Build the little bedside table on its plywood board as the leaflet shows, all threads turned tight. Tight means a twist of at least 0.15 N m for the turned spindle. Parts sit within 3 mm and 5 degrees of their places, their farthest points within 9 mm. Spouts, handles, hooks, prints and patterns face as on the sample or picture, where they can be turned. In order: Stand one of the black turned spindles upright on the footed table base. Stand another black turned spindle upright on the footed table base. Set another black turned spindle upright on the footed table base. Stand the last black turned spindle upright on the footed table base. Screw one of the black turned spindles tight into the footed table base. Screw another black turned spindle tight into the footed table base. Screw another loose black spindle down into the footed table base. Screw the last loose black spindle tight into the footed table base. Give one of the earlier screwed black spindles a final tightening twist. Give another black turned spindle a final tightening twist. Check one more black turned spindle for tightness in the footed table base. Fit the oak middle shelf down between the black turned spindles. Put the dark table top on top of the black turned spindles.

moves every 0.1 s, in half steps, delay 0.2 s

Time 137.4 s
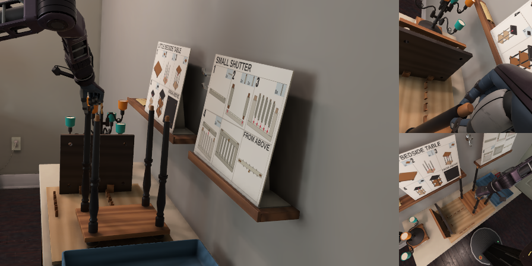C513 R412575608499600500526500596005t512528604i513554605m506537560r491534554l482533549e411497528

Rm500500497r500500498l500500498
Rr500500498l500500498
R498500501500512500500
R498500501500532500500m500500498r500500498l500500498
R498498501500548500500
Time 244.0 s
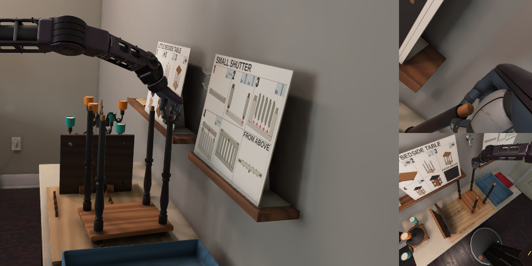C513 R481575596499600499596501527005t512527604i513553605m505536556r492534551l482533546e415512541

R499496502501598498500
R498498501500572500500
R496498501500536500500
hold
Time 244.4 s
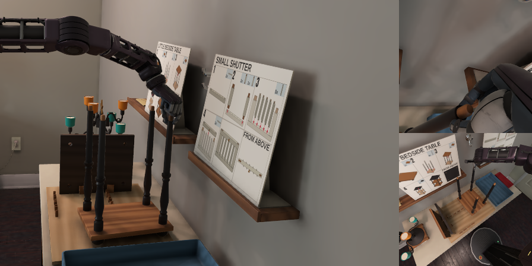C513 R481575596500600500593500463006t512526604i513552605m505537553r492534548l482534544e413514557

Rt504514496i502489496r500501499l500501499
hold
hold
hold
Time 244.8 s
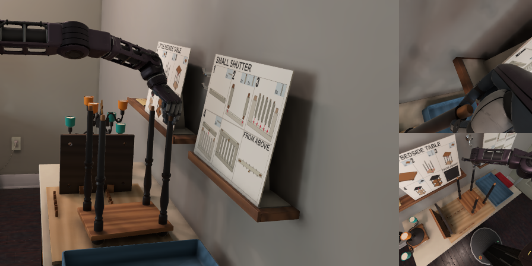C513 R481575596500600500586500449006t512526604i513552605m505537553r492535548l482534543e411517562

hold
R498498499
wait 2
R499498502t502509498i501493498
R499498502500492500500t500502500i500498500
R499498502500462500500t500499500i500502500
R499498502500428500500t500497500i500504500
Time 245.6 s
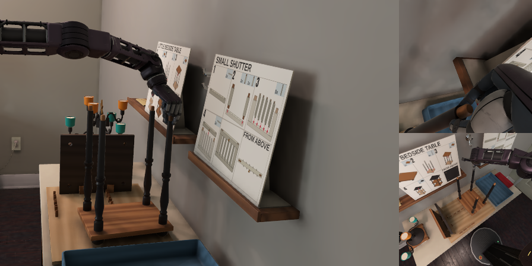C513 R481575596500600500586500449007t513526604i513552605m505537553r492535547l482535543e411517562

R498500499500408500500t500496500i500504500
R496500499500402500500
R494498500500402500500
R493498502502402501500i500501500m500499504r500500502l500500502e505516439
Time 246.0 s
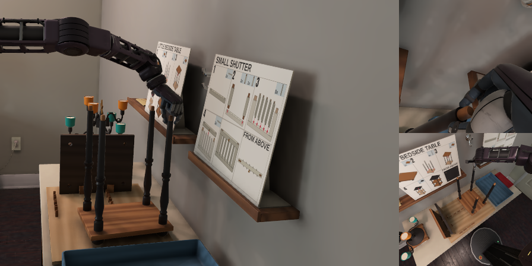C513 R482575596499600499599501485012t512522605i513556605m505537553r492535547l482535543e414514550

R495498505502404501500i500502500m500500505r500499503l500499503
R497498503502406499500t501507500i500496500m500500509r500498508l501498507
R498498501501406498500
R498500499501408498500
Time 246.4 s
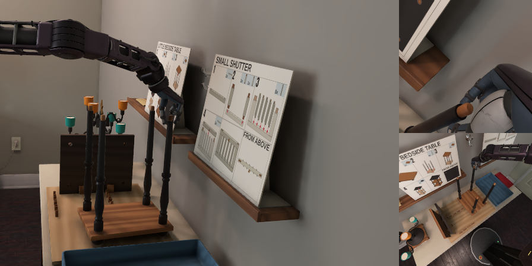C513 R481575596499600499587501549014t512520605i513558605m505537556r492535549l482534544e415516538

R496500501500436500500t500506500i500495500
R495500503500468500500t500504499i501495499
Rt500509497i501490497m500500498r500501498l500500498
R496500501501500498500t501514495i502487495m500500497r500500497
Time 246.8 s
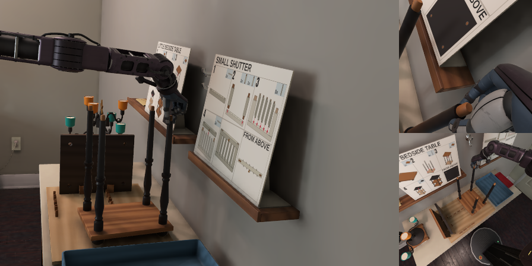C513 R482575595500600500548500588007t513526605i513555606m505537562r492533555l482533550e415525542

hold
R496498501500504500500t501515495i502486495m500500497r500500498l501500498
R495498503498530499500i502486496r500500498
R495498503498564499500t501514496m500500497r500500498l501500498e504462457
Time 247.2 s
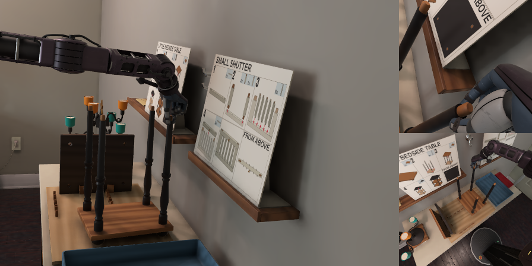C513 R482575595500600500545500589005t513527604i513553605m505537560r492534553l482533548e415526542

R496498501500586500500
R496498501502594501500t503514495m500500497r500500498l500500498
R497498503502594501500
R497498503501596498500
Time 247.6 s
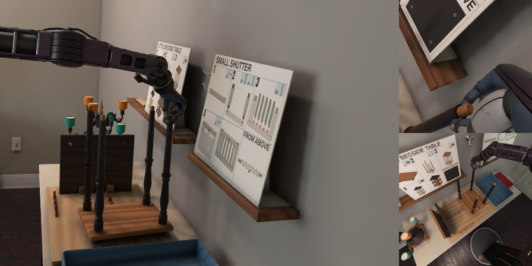C513 R482575595500600499573501569005t511528605i513553605m505537557r492533551l483533546e415520537

R499498502500596500500m500500498r500501498l500501499e495476563
R499498502500596500500
R499498502500596500500
R499498504500594500500t503513496i502490496
